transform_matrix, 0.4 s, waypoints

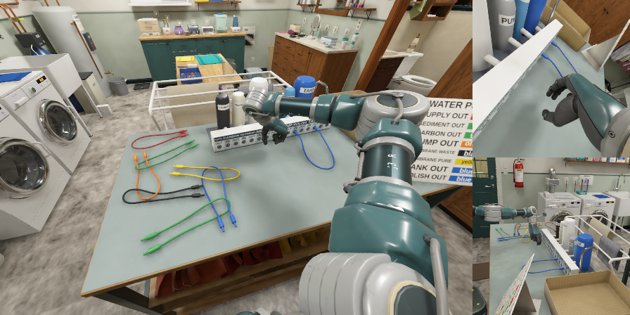R 497 -499 941, 9 2 -100, -28 -96 -4, 30, tips 15 24 124, 23 69 125, 6 69 125, -9 40 66, -21 39 59. Base. Head -36 43. Camera 121 -51 1380, 59 -43 -68, -59 -81 0
matrix: 0.956 -0.279 0.087 0.497 -0.281 -0.960 0.016 -0.499 0.079 -0.040 -0.996 0.941; gripper: 0.030; thumb: 0.015 0.024 0.124; index: 0.023 0.069 0.125; middle: 0.006 0.069 0.125; ring: -0.009 0.040 0.066; little: -0.021 0.039 0.059
base: 0.000 0.000 0.000
head: -0.627 0.749

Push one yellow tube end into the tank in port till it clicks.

matrix: 0.954 -0.287 0.087 0.497 -0.289 -0.957 0.013 -0.501 0.079 -0.038 -0.996 0.941; gripper: 0.031; thumb: 0.015 0.024 0.125; index: 0.023 0.070 0.125; middle: 0.006 0.071 0.126; ring: -0.010 0.041 0.064
base: 0.005 0.013 0.002
head: -0.615 0.750
